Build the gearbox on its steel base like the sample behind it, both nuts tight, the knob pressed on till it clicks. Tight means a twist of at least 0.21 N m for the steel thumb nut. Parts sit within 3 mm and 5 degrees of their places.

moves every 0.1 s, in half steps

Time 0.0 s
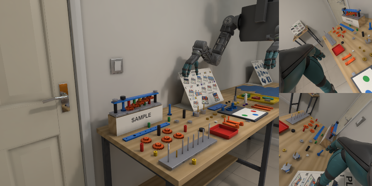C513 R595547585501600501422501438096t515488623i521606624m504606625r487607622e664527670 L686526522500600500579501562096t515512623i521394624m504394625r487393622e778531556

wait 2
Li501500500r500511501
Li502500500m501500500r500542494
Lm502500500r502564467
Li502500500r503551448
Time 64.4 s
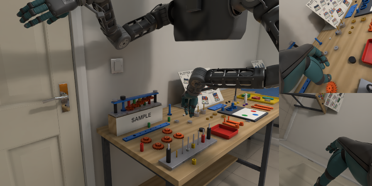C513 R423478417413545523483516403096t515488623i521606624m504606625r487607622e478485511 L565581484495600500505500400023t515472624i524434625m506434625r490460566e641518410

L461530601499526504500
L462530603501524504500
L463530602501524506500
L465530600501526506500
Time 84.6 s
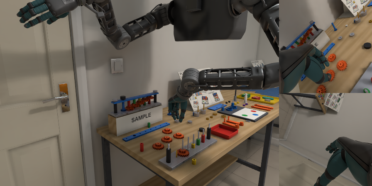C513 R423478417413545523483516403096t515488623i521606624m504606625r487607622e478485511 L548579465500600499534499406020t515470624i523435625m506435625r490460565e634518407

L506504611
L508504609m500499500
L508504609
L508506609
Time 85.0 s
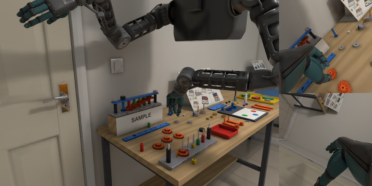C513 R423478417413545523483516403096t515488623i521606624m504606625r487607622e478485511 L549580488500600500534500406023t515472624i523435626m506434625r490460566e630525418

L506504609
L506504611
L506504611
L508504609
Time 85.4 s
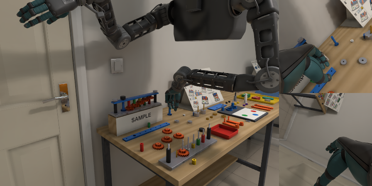C513 R423478417413545523483516403096t515488623i521606624m504606625r487607622e478485511 L551581511500600499534499406023t515472625i523435626m506434625r490460566e626532433

L508504609
L508504609
L506504611
L508504607
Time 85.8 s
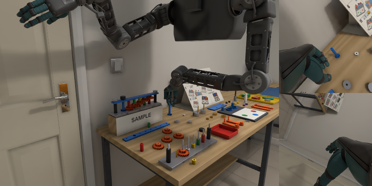C513 R423478417413545523483516403096t515488623i521606624m504606625r487607622e478485511 L552582534500600499534499406023t515472625i523435626m506434625r490460566e622535449

L507504605
L507504595
L506506581
L505510558
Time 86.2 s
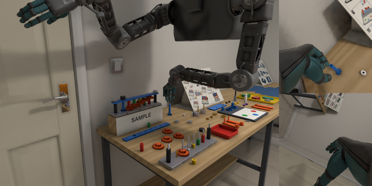C513 R423478417413545523483516403096t515488623i521606624m504606625r487607622e478485511 L553583554500600499534499406023t515472625i523435626m506434625r490460566e618535464

L504516536
L502516516
hold
hold
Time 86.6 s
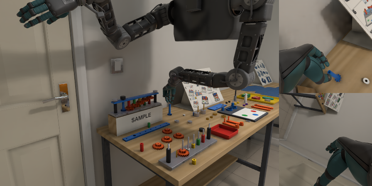C513 R423478417413545523483516403096t515488623i521606624m504606625r487607622e478485511 L554586559500600499534499406023t515472625i523435626m506434625r490460566e617534468

hold
L498512498
L495528497
L496548499
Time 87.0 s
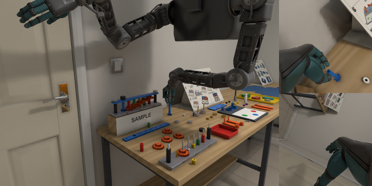C513 R423478417413545523483516403096t515488623i521606624m504606625r487607622e478485511 L553589559500600500534500406023t515472625i523435626m506434625r490460566e617534467

L498558498
L500548500
L500528500
L500512502
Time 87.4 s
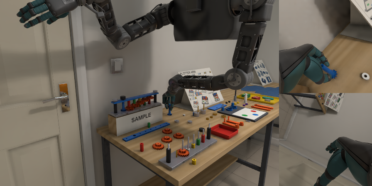C513 R423478417413545523483516403096t515488623i521606624m504606625r487607622e478485511 L553598558500600499534500406023t515472625i523435626m506434625r490460566e616534468

hold
hold
Lt500495500i500506500m500505500
hold
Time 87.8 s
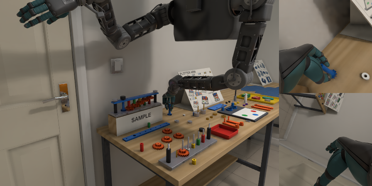C513 R423478417413545523483516403096t515488623i521606624m504606625r487607622e478485511 L553599559500600500534500406018t515470625i523437626m506436625r490460566e615534468

Lt500495500i500506500m500505500
L500502500t500495500i500505500m500505500
Lt500497500i500502500m500503500
Lt500495499i500504499m500503499r500500499
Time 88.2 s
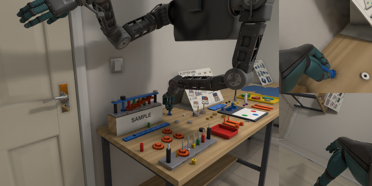C513 R423478417413545523483516403096t515488623i521606624m504606625r487607622e478485511 L553599559500600500534500406009t515465625i524442626m506442625r490460566e615534468

Lt500494498i500505499m500503499r500500497
Lt500496499i500503499m500502499
Lt500496499i499503499m500502499r500500497
Lt501495499i499503499r500500497
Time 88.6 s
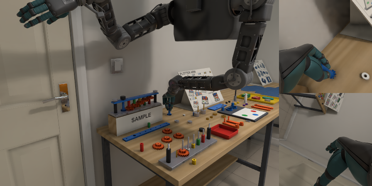C513 R423478417413545523483516403096t515488623i521606624m504606625r487607622e478485511 L553599559500600500534500406006t515464624i524444626m506442625r490460562e615534468

Lm500502499
Lr500499498
L500496500
L500488498m500503499r500499499
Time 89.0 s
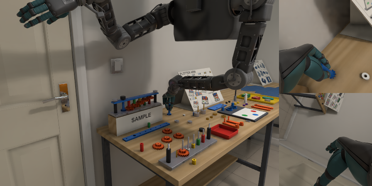C513 R423478417413545523483516403096t515488623i521606624m504606625r487607622e478485511 L553598559500600500534500406006t515464624i524443626m506442625r490459560e615534468

L499478496t501494498i499504498
L499462486r500500499
L496452472
L494456446i499504499
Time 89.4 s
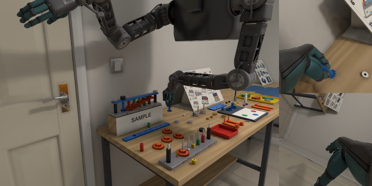C513 R423478417413545523483516403096t515488623i521606624m504606625r487607622e478485511 L552590555500600500534500406006t515464624i524444625m507443625r490459559e617534465

L491466422r500499499
L488478400t501493498
L486486392
L488492390r500500499e518496424
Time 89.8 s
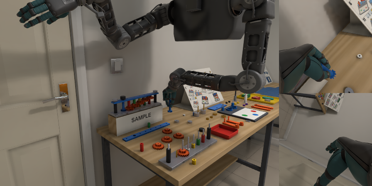C513 R423478417413545523483516403096t515488623i521606624m504606625r487607622e477485511 L550585534500600500534500406006t515464624i524444626m507443625r490458558e620535451

L488492390
L488492390
L485492389
L486492390
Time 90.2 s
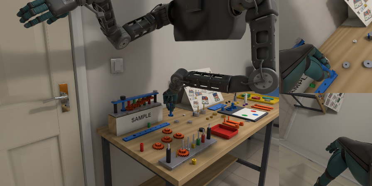C513 R423478417413545523483516403096t515488623i521606624m504606625r487607622e478485511 L548583511500600500534500406006t515464624i524444626m507443625r490458557e623532435

L486492390
L486492390
L487492388
L488490390
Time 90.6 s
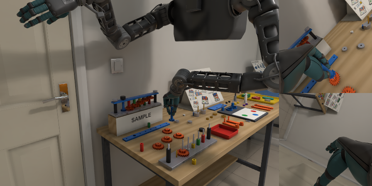C513 R423478417413545523483516403096t515488623i521606624m504606625r487607622e478485511 L545581488500600500534500406006t515464624i524444626m507443625r490458557e626527420

L488492390
L486492390
L488492390
L488492390
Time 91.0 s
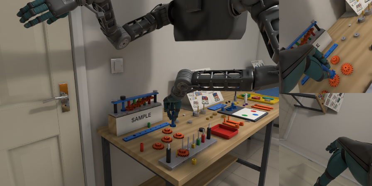C513 R423478417413545523483516403096t515488623i521606624m504606625r487607622e478485511 L543579465500600500533500406006t515464624i524444626m507443625r490458557e629520408

L488492390
L486492390
L488492390
L488496392
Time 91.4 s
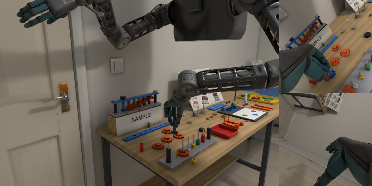C513 R423478417413545523483516403096t515488623i521606624m504606625r487607622e478485511 L540578442500600500533500406006t515464624i524444626m507443625r490458557e630513400

L489504398
L492520420
L494534444
L495538470
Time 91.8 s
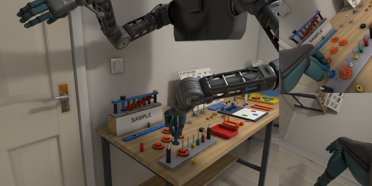C513 R423478417413545523483516403096t515488623i521606624m504606625r487607622e478485511 L538582427500600500533500406006t515464624i524444626m507443625r490458557e629511398

L499532486
L502520498
hold
hold
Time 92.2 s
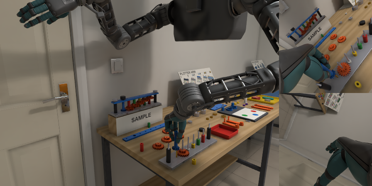C513 R423478417413545523483516403096t515488623i521606624m504606625r487607622e478485511 L538586426500600500533500406006t515464624i524444626m507443625r490458557e628512399

hold
L502502500499514496500
L504506499501528494500
L502506500501536496500
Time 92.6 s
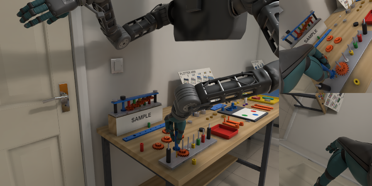C513 R423478417413545523483516403096t515488623i521606624m504606625r487607622e478485511 L539586426503600500521500402006t515464624i524444626m507443625r490458557e625512399

L502504502500536498500
L500506500500522500500
L500510500500508500500
L502512500
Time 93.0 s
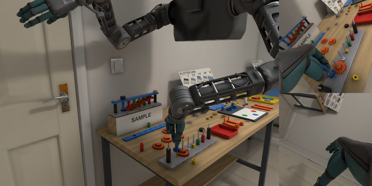C513 R423478417413545523483516403096t515488623i521606624m504606625r487607622e478485511 L539588426503600500508499400006t515464624i524444626m507443625r490458557e620512399

L500510500
L498506500
L500502500
hold
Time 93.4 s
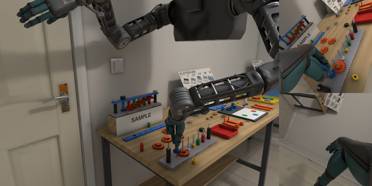C513 R423478417413545523483516403096t515488623i521606624m504606625r487607622e478485511 L539589426503600500508499400006t515464624i524444626m507443625r490458557e620513399

hold
L500518500
L500534500
L500530502
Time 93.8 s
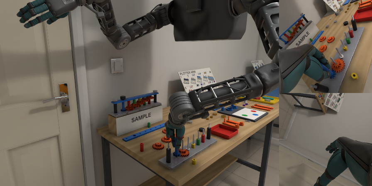C513 R423478417413545523483516403096t515488623i521606624m504606625r487607622e478485511 L539593426503600500508500400006t515464624i524444626m507443625r490458557e619514400

L500516500
hold
hold
hold
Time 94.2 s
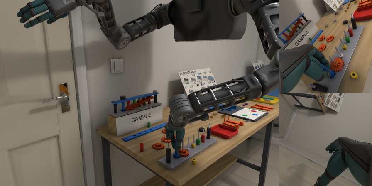C513 R423478417413545523483516403096t515488623i521606624m504606625r487607622e478485511 L539595426503600500508499400006t515464624i524444626m507443625r490458557e618514401

L500500500
Lt501495498i499503499
Lt500498500i500501500m500501500
Lt500501500i500499500m500499500
Lt500503500i500497500m500497500
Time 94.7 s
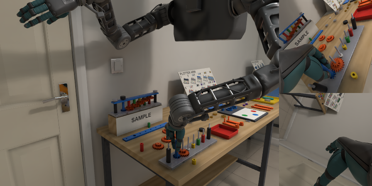C513 R423478417413545523483516403096t515488623i521606624m504606625r487607622e478485511 L539595426503600500508499400007t515465625i524443626m507442625r490458557e618514401

Lt500505500i500495500m500495500
Lt500505500i500493500m500494500r500501504
Lt500503500i500496500m500497500r500501505
Lr500501506
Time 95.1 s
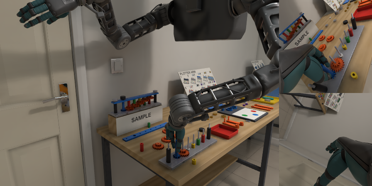C513 R423478417413545523483516403096t515488623i521606624m504606625r487607622e478485511 L539595426503600500508499400018t515470624i524437626m507436625r490459561e618514401

Lr500501505
L500498500
L500494500
L500484500500500502500
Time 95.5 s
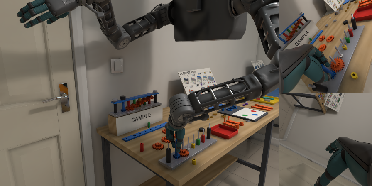C513 R423478417413545523483516403096t515488623i521606624m504606625r487607622e478485511 L539594426503600500508499400018t515470624i524437626m507437625r490460565e619514401

L500472500501500506500
L502456498
L500442500t500506500i500494500m500494500
L493424506500492500500t500507500i500493500m500492500
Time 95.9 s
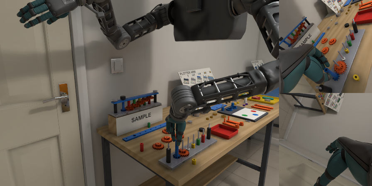C513 R423478417413545523483516403096t515488623i521606624m504606625r487607622e478485511 L539586426500600500508500400020t515471624i524436626m507436625r490460566e622512398

L487422517500482500500
L476462538500476500500t500503500
L465512561500472500500
L459548573502470500500
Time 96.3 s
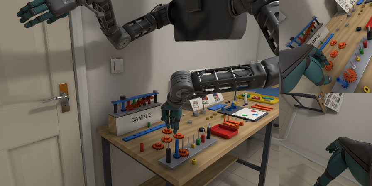C513 R423478417413545523483516403096t515488623i521606624m504606625r487607622e478485511 L534578434500600499523499403032t515477624i524430626m507429625r490460566e623512399

L461562566500470500500
L464566559500470500500
L466562559500470500500
L472556549500470500500
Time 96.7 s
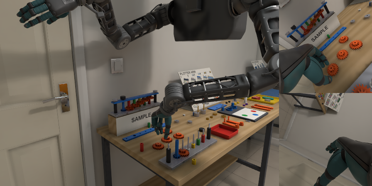C513 R423478417413545523483516403096t515488623i521606624m504606625r487607622e478485511 L526591447501600500544500410033t515477624i524430626m507429625r490460566e618520408

L478546538498472502500
L487536523498478502500
L493528514500486502500
L497516505
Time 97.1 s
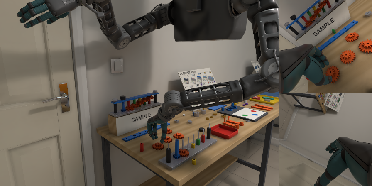C513 R423478417413545523483516403096t515488623i521606624m504606625r487607622e478485511 L523599453500600500558500419033t515477624i524430626m507429625r490460566e618524414

hold
hold
L502510498
L502518498
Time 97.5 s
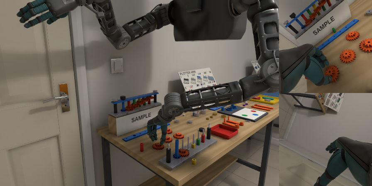C513 R423478417413545523483516403096t515488623i521606624m504606625r487607622e478485511 L523601452500600500558500419033t515477624i524430626m507429625r490460566e618524415

L502522500
L500516500
L500510500
hold
